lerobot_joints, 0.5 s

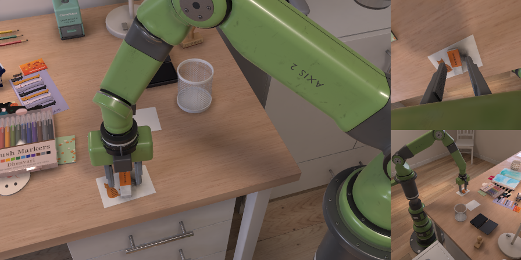R joints -50 58 96 -8 29 51, 286 340 15, 2 1 -100, -14 -99 -2, 42. Camera -241 394 759, 62 -23 -75, -32 -95 3
{"j1.pos": -50.0, "j2.pos": 58.2, "j3.pos": 95.6, "j4.pos": -7.8, "j5.pos": 28.9, "j6.pos": 51.2, "grip.pos": 41}

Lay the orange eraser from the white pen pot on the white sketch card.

{"j1.pos": -50.3, "j2.pos": 44.0, "j3.pos": 116.2, "j4.pos": -9.6, "j5.pos": 3.6, "j6.pos": 55.4, "grip.pos": 97}
